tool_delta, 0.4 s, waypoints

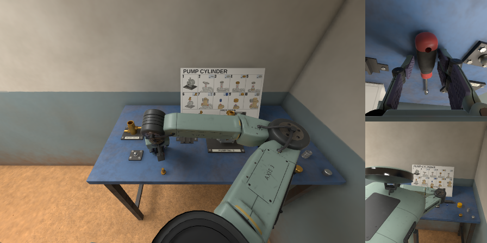R -105 507 366, -9 94 34, -96 0 -27, 44. Base. Camera 533, 0 69 73, 100 0 0

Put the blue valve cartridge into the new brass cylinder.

R502476456501506524500 B500500500
